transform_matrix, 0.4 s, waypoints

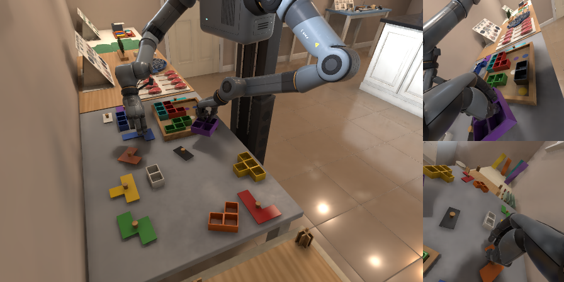R 502 -30 117, 1 3 -100, 36 93 3, 15, tips 17 31 123, 25 63 125, 6 63 125, -13 40 66. L 239 59 102, 3 -8 -100, -38 92 -8, 0, tips 17 -40 123, 24 -56 125, 6 -55 125, -13 -40 60. Base. Camera 801 772 674, -50 -62 -61, -77 63 0
right matrix: -0.932 0.362 0.013 0.502 0.362 0.932 0.031 -0.030 -0.001 0.034 -0.999 0.117; gripper: 0.015; thumb: 0.017 0.031 0.123; index: 0.025 0.063 0.125; middle: 0.006 0.063 0.125; ring: -0.013 0.040 0.066
left matrix: -0.923 -0.383 0.026 0.239 -0.384 0.920 -0.079 0.059 0.006 -0.083 -0.997 0.102; gripper: 0.000; thumb: 0.017 -0.040 0.123; index: 0.024 -0.056 0.125; middle: 0.006 -0.055 0.125; ring: -0.013 -0.040 0.060
base: 0.000 0.000 0.000

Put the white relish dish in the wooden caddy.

right matrix: -0.962 0.272 0.015 0.533 0.272 0.961 0.055 0.080 0.001 0.057 -0.998 0.111; gripper: 0.016; ring: -0.013 0.040 0.067
left matrix: -0.995 -0.095 -0.001 0.207 -0.094 0.991 -0.097 -0.060 0.011 -0.097 -0.995 0.104; thumb: 0.022 -0.072 0.107; index: 0.023 -0.039 0.117; middle: 0.006 -0.037 0.116; ring: -0.013 -0.042 0.056
